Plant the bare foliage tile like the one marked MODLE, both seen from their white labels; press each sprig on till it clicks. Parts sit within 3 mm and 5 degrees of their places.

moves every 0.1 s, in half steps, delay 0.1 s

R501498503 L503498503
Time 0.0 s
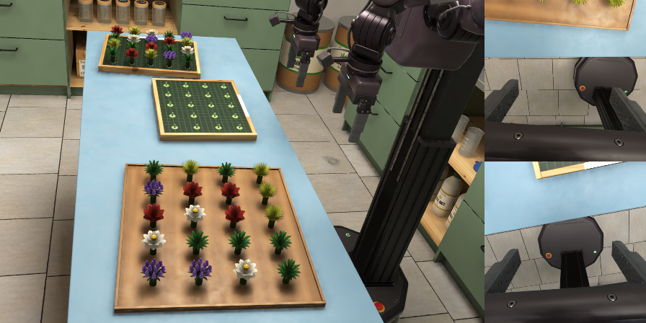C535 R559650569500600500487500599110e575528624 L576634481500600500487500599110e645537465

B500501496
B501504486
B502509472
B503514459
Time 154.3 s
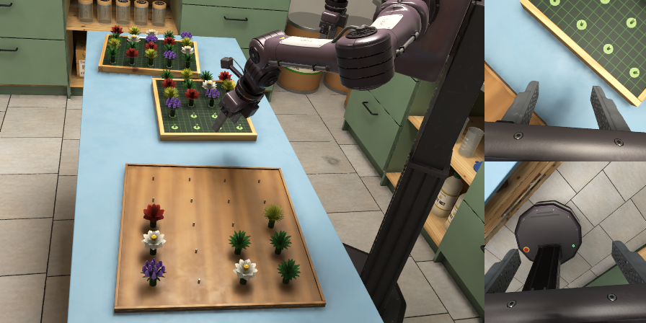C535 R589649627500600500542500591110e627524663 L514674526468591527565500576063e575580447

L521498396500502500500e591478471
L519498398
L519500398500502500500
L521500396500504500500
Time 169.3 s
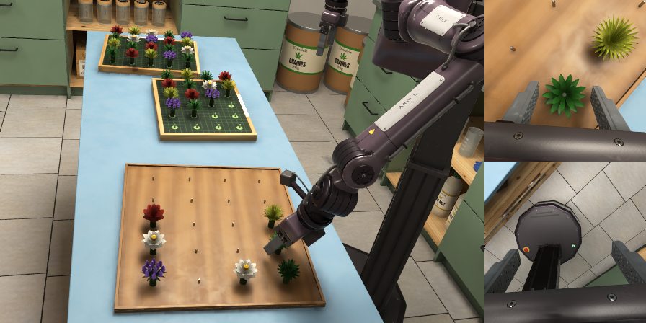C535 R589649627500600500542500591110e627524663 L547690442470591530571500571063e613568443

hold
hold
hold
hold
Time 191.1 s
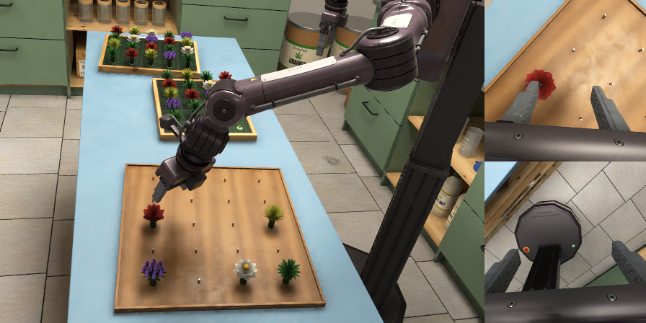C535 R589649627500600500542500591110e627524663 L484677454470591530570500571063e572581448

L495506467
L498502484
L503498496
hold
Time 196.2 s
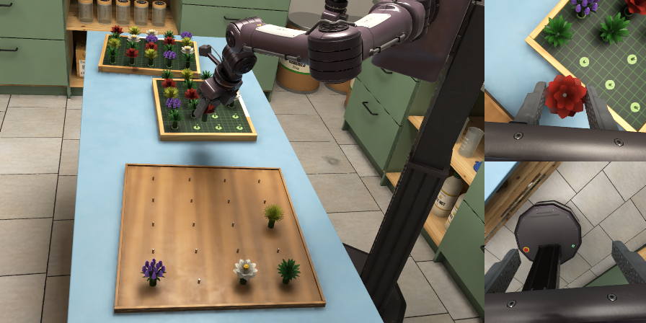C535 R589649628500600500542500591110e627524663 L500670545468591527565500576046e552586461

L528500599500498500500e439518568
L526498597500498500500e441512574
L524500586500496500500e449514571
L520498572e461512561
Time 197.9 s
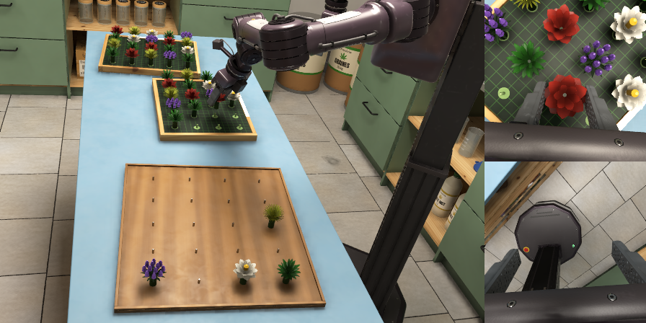C535 R589649628500600500542500591110e627524663 L506682575467591526562500579046e536595485

L502528498
L504526501
L504526501
L504528501
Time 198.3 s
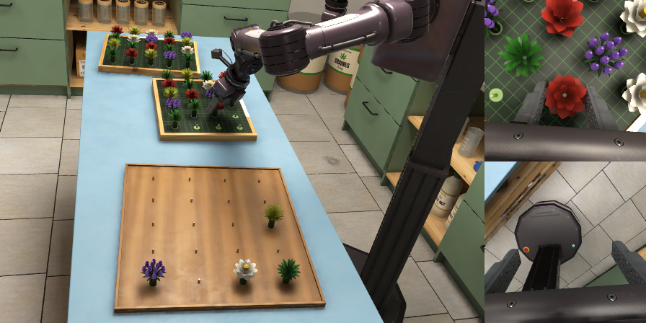C535 R589649627500600500542500591110e627524663 L506687574466590527562500579046e537597485

L504536501e496508516
L504538499e496508516
L504534499
L504514499
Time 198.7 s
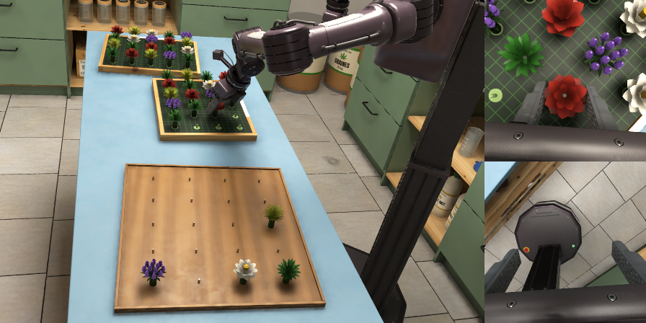C535 R590649627500600500542500591110e626525663 L506687575465589528562500579046e536597486

L506496499
L506490501
hold
hold
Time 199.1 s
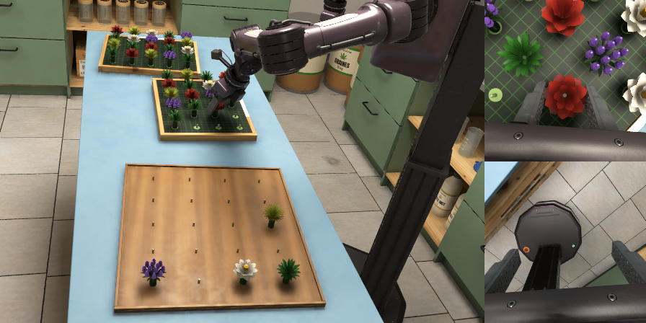C535 R589650628501600500542500591110e627525663 L506687574467591526562500579046e536597485

hold
L504490501500500500513
hold
hold
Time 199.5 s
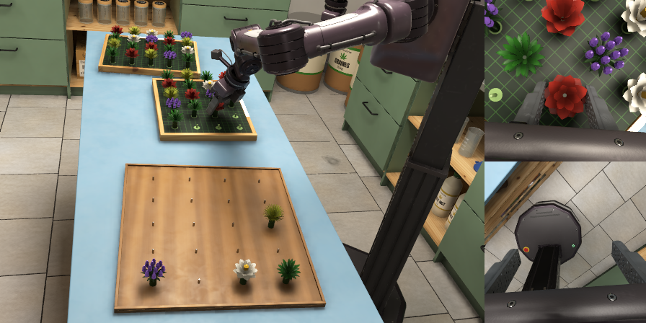C535 R589649628500600500542500591110e627524663 L506687575467591526562500579049e536597486

hold
L504498499
L502486500
L500470498
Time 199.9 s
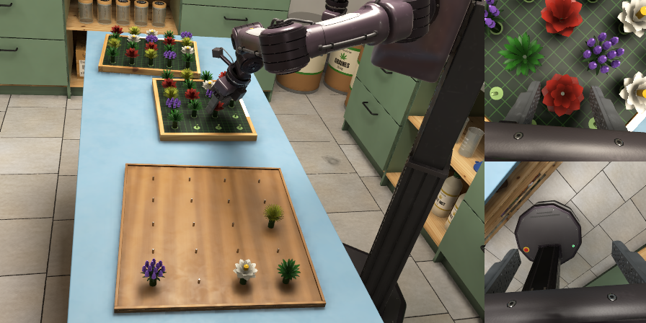C535 R589649628500600500542500591110e627524663 L506685575467591527562500579059e536596485

L505452482
L509440463
L514456431498502500500
L518482404498502500504
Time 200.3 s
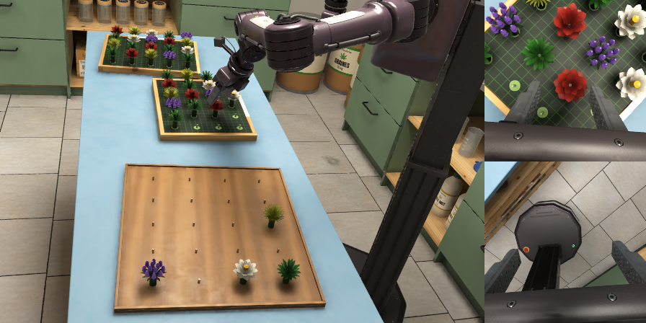C535 R589649628500600500542500591110e627524663 L508674566467591526562500578059e541591476

L520496394500502500500
L520500392
L520500392500502500500
L520500394500504500500
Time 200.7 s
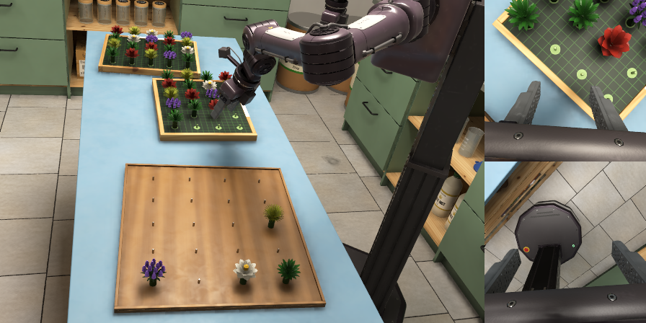C535 R589649627500600500542500591110e627524663 L512674542467591527563500577063e558586456

L522500394
L522498394500502500500
L520498394500502500500e593468461
L520500394500502500500e591474471
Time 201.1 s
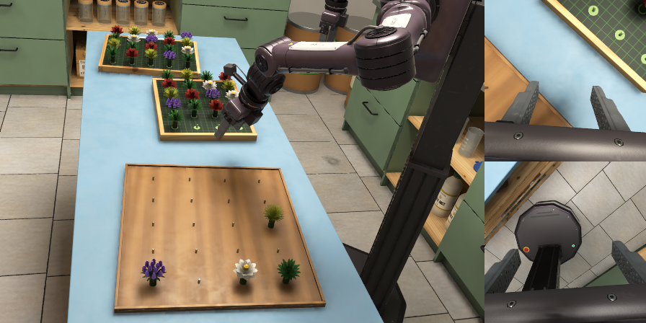C535 R589649627500600500542500591110e627524663 L516674517468591527565500576063e580578445

L520500394500502500500
L520500394500502500500
L520498394500502500500
L522498394
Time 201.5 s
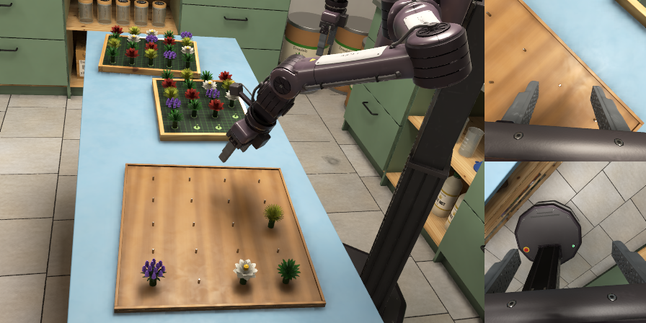C535 R589649627500600500542500591110e627524663 L520674493468591528566500575063e598572442

L522500394500502500500
L520498394e542486502
L520498394498502500500
L520498394
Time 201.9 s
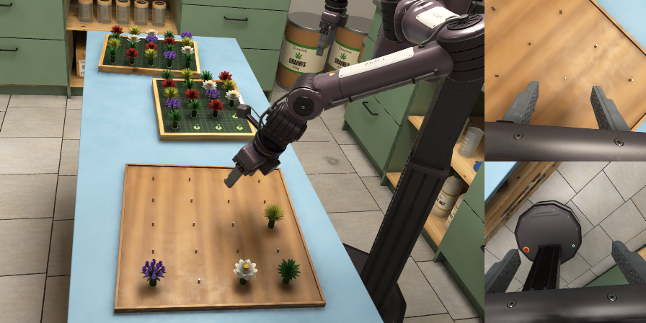C535 R589649627500600500542500591110e627525663 L524674469469591529568500574063e607567442

L522500394500502500500
L520500392
L520498394500502500500
L520498394
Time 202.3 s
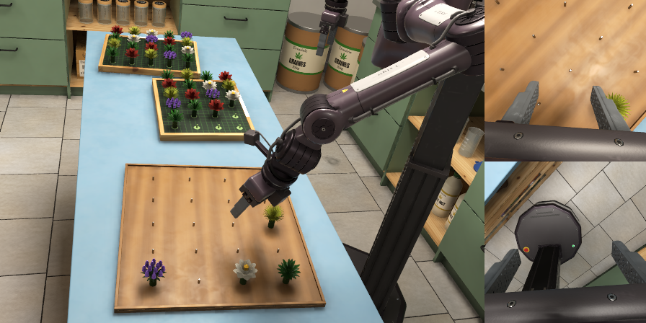C535 R589649627500600500542500591110e627525663 L528674445469591529569500573063e608565443

L520504394498502500500
L519510398
L518514408500502502500
L515514423500502502500
